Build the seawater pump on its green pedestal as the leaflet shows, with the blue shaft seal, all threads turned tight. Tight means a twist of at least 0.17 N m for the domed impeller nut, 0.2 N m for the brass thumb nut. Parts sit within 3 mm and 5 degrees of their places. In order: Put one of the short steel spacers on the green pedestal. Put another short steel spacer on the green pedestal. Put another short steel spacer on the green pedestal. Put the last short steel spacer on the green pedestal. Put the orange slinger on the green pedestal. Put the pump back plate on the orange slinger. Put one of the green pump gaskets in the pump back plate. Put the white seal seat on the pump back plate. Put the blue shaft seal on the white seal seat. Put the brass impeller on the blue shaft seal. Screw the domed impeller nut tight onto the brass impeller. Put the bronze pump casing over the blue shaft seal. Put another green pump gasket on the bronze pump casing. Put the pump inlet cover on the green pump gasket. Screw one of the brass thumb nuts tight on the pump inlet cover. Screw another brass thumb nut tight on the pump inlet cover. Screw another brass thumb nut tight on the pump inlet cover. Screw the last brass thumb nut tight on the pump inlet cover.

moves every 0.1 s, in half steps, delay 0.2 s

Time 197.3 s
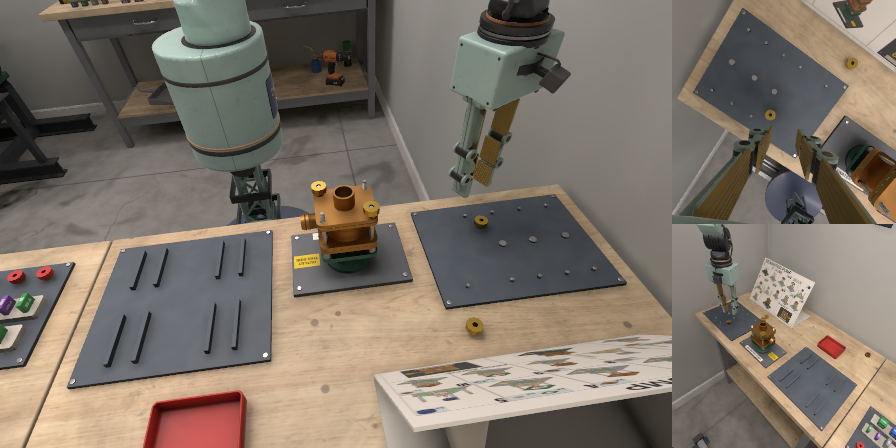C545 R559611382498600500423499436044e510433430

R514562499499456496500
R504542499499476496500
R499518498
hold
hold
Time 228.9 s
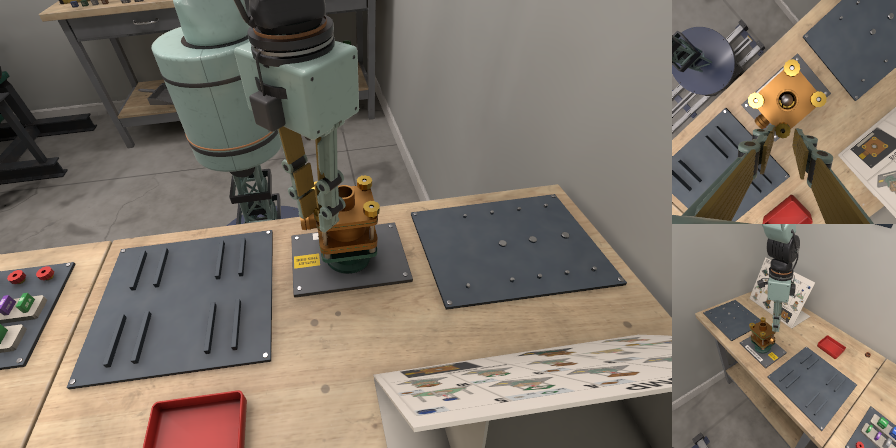C545 R489597358500600501572500431033e462415418

R472500499
R456498468
R470500460
R497498472
R527500502
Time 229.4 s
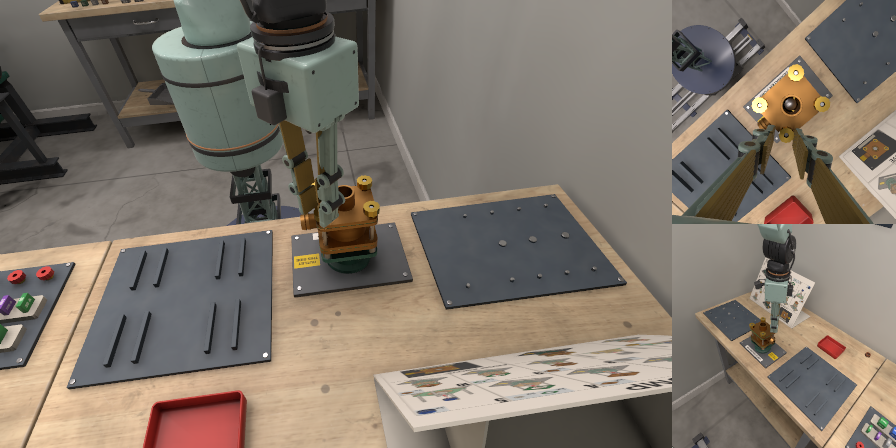C545 R485597355501600500572499431032e460414417

R543500530
R529500538
R503500528
R473500498
R459500468
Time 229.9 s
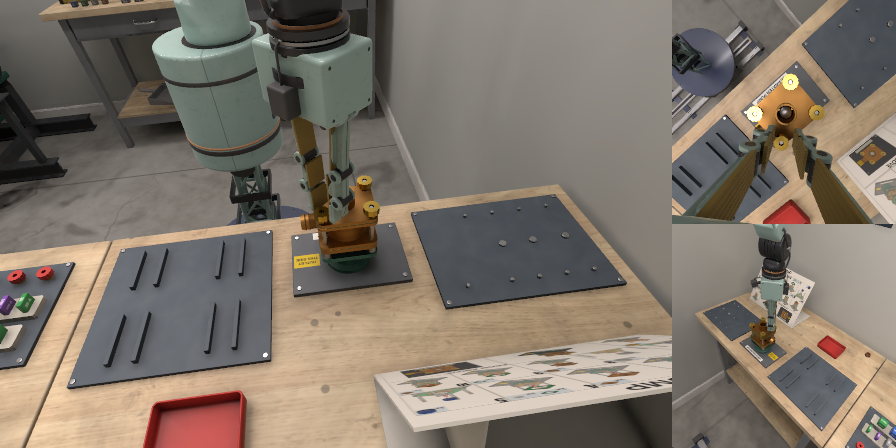C545 R490597361500600499572500431033e463413420

R470500463
R495500474
R527500502
R543502530
R530500537
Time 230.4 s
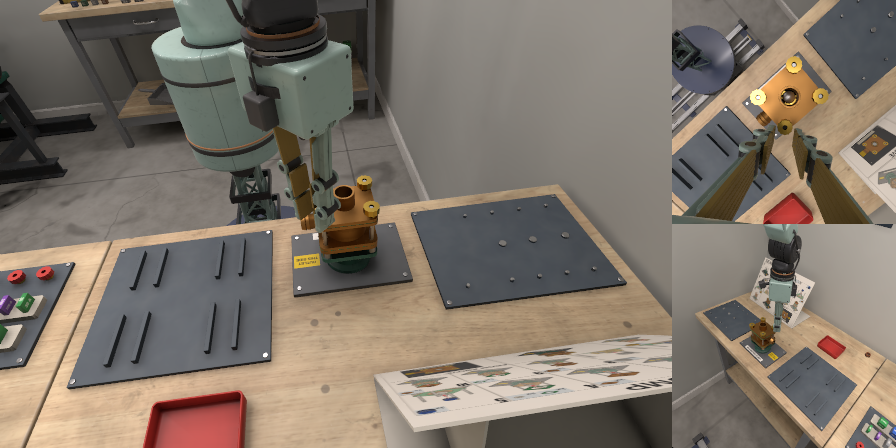C545 R487597356500600501572500431034e461415417

R503500528
R472500499
R457500470
R471500462
R496500471
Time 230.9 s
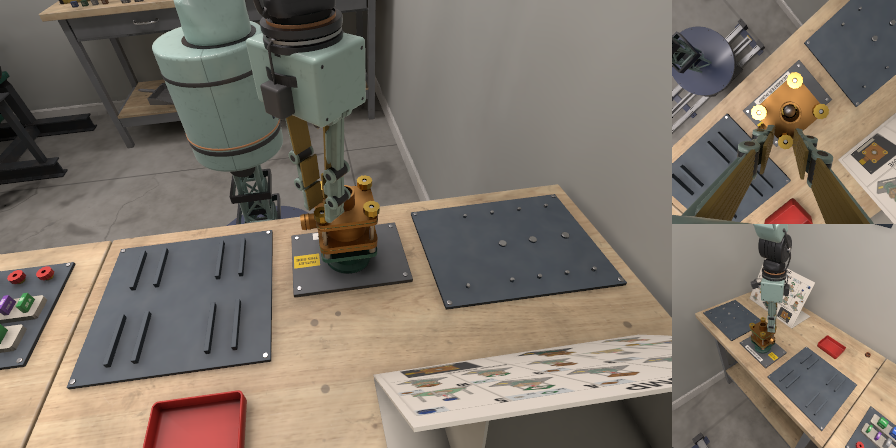C545 R487597358500600499572499431033e461414418

R527500502
R541500532
R529500538
R503500528
R473500498
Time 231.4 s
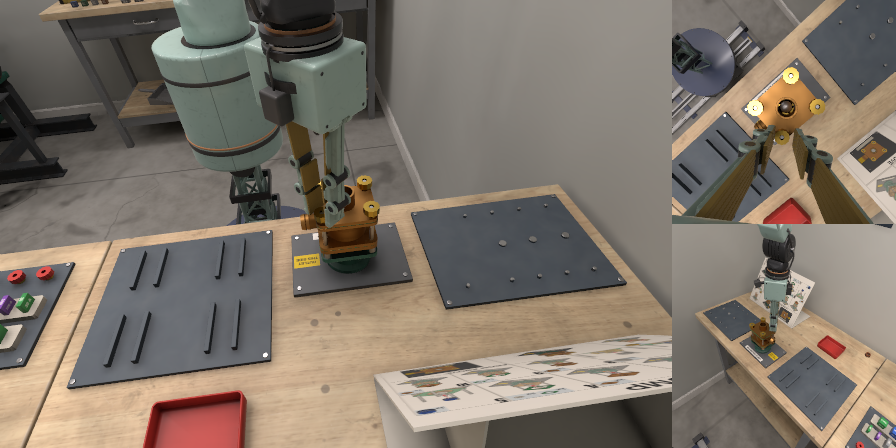C545 R491597360500600500572500431032e463414419

R457498470
R470500463
R497500472
R527500502
R543500530
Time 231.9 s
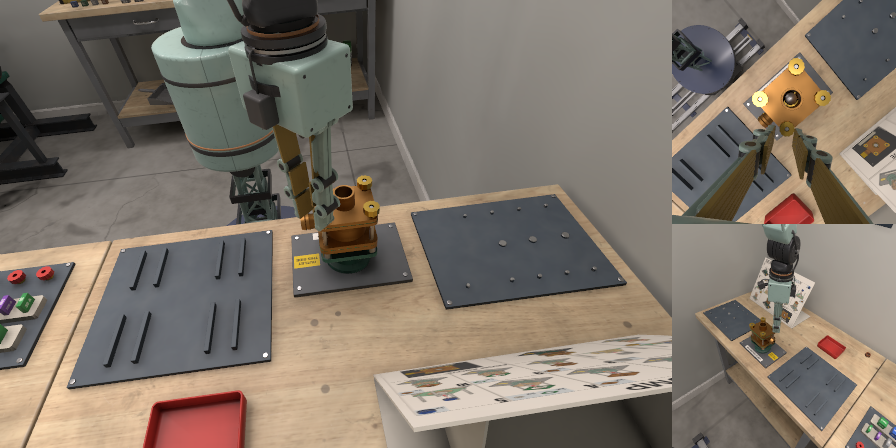C545 R486597355501600500572500431033e459415416

R529500538
R503500528
R473500498
R457500470
R470500460
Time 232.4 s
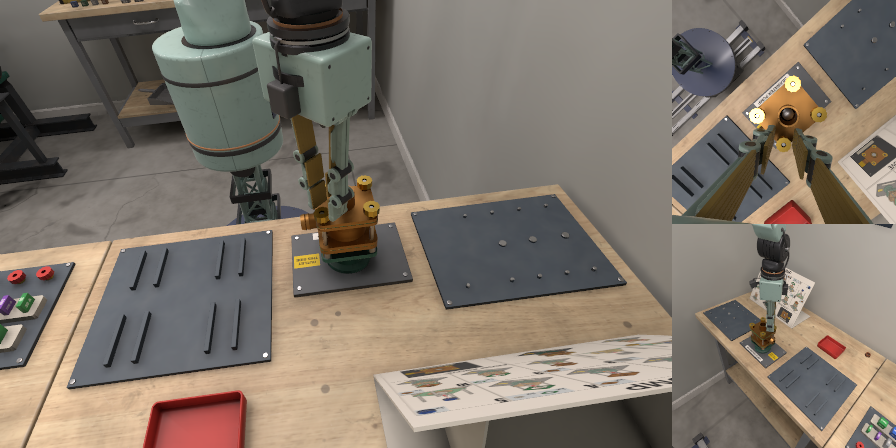C545 R489597360500600499572499431033e462413419

R494500469
R509500486
hold
R503500498
hold
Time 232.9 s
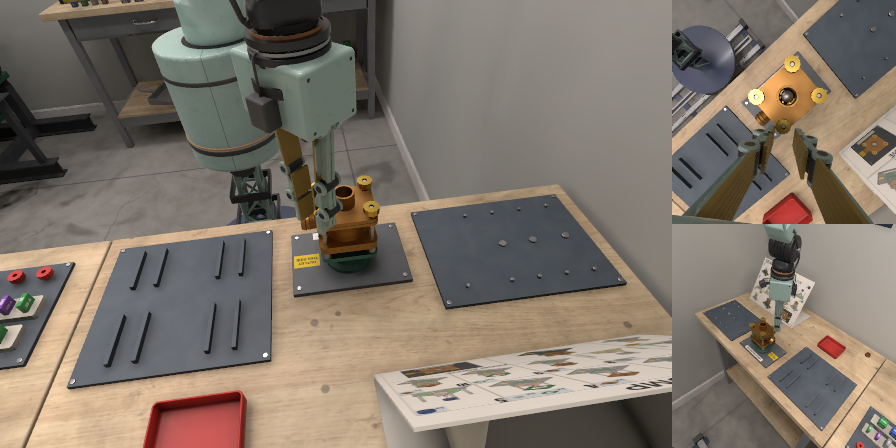C545 R486597354500600501572500431033e460415416

R504500499
R521500514
R539500536
R533500540
R504500529
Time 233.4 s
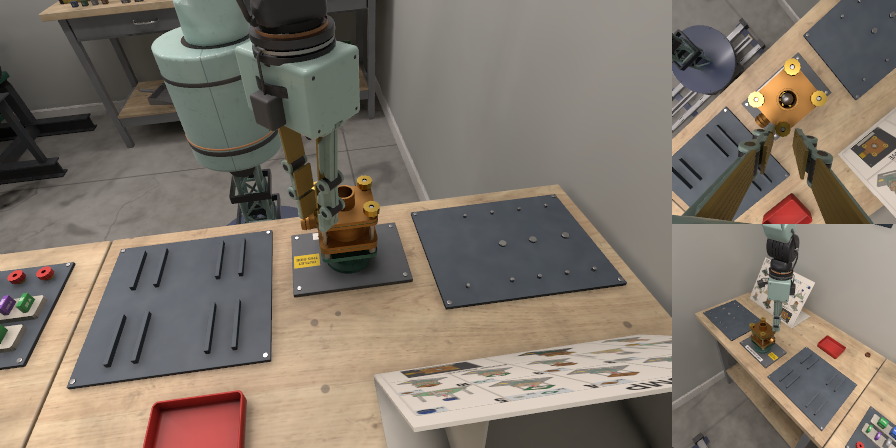C545 R490597359499600500572500431033e462415418

R472500499
R457500470
R469500458
R494500469
R526500501
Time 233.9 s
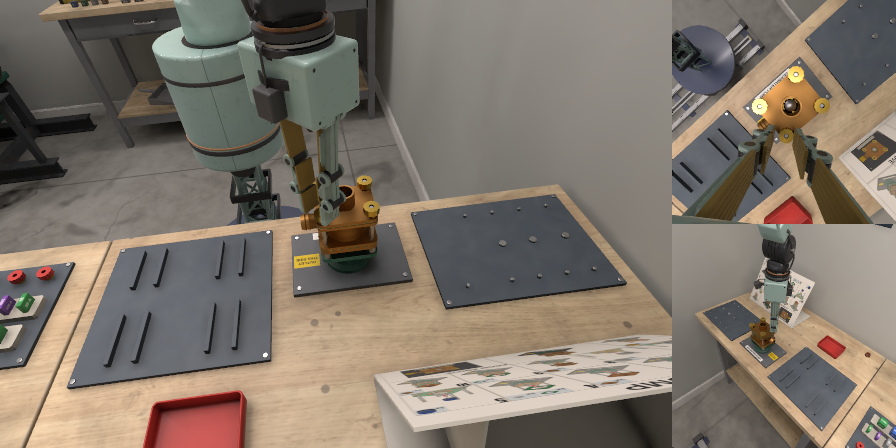C545 R485597356501600500572499431032e460414417

R543502530
R526500528
R496500505498500501481
R481500492
hold
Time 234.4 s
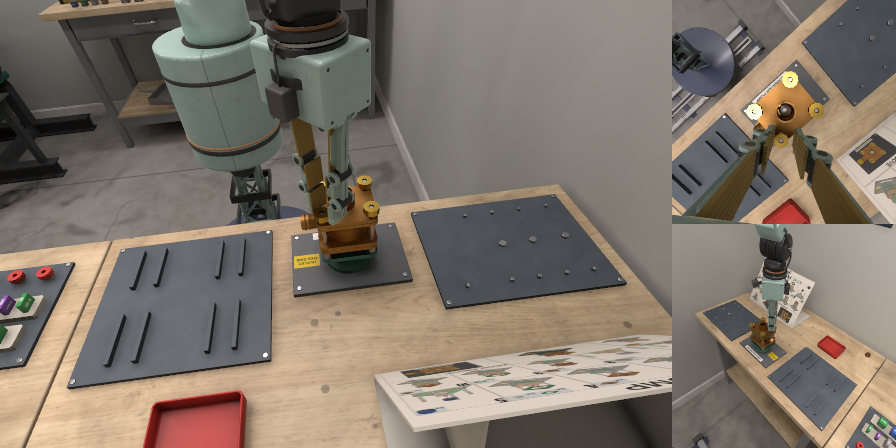C545 R489597358499600499572500431032e463414418

hold
R499500498500504500500
R500500500500528500500
R500502500500560500500
R500502500500582500500
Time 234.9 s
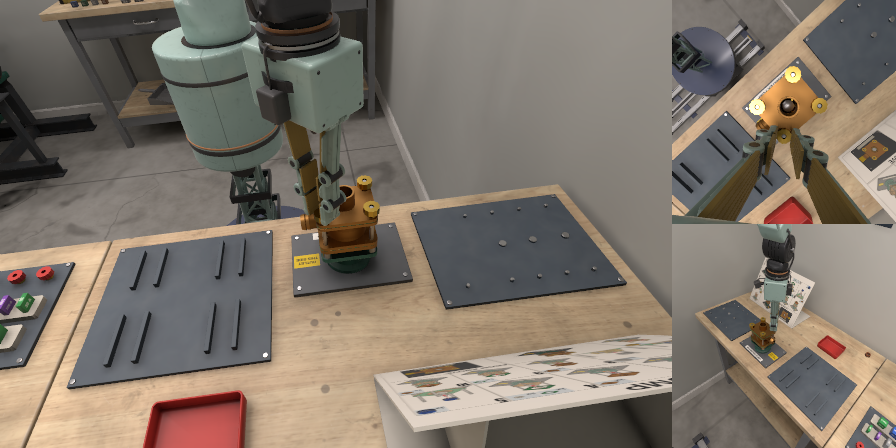C545 R488597358500600500568500426024e462414418

R500504500500586500500
R500504500500586500500
R500506500500586500500
R500504500500586500500
R500504500500584500500
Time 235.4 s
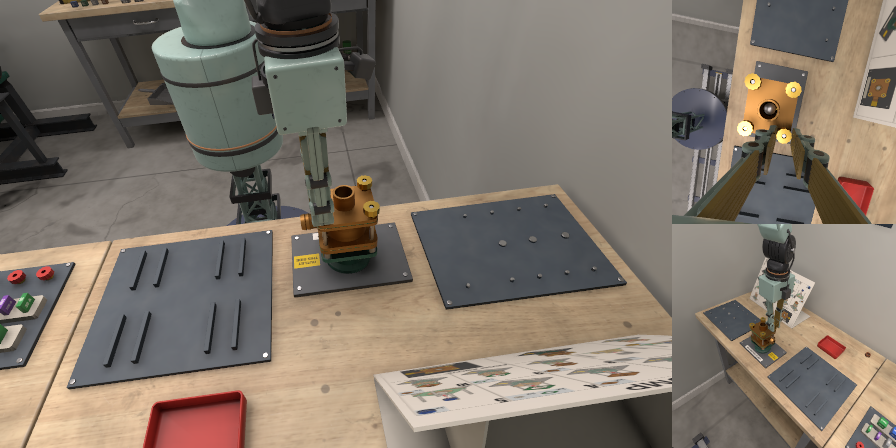C545 R488598358500600500492500400025e462414418

R500502500500584500500
R502502499500586500500
R502502499500580500500
R500502500500552500500
hold
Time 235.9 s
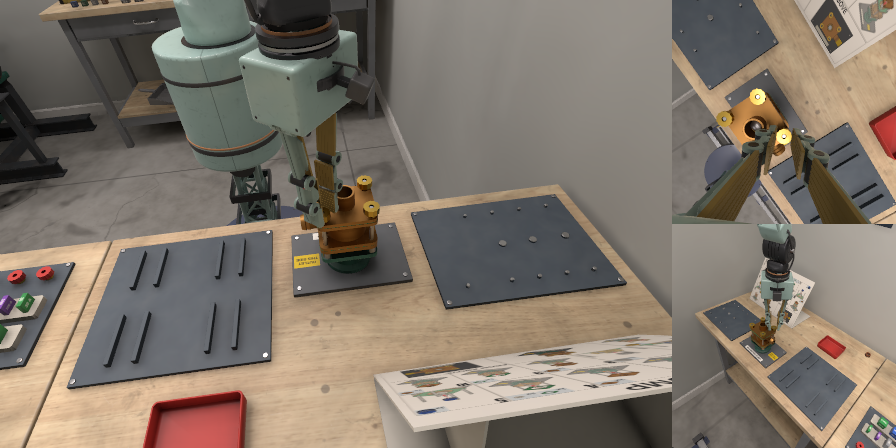C545 R488598358500600500431500428025e462415417

hold
hold
R499502498500534500500
R500502500500568500500
R500502500500586500500
